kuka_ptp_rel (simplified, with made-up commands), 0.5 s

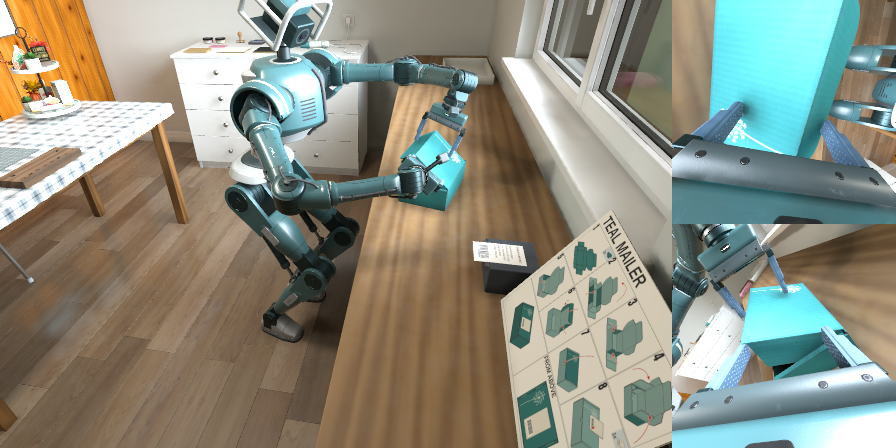R joints 57 46 -58 82 135 -62 -43, 523 -111 129, 3 95 -30, 84 -19 -51, 100. L joints 91 14 -84 60 108 -102 -46, 514 54 141, -31 -15 -94, -95 10 30, 109. Torso joints 277. Base. Camera 705 -1235 694, -32 76 -56, 93 37 -4

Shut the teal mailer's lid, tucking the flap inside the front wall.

R: PTP_REL {A1 -0.17, A2 -0.19, A3 0.12, A4 -0.26, A5 0.29, A6 -0.14, A7 -0.20}
R: GRIP(99.9)
L: PTP_REL {A1 -0.46, A2 0.06, A3 -0.04, A4 0.11, A5 -0.52, A6 0.61, A7 -0.23}
L: GRIP(109.5)
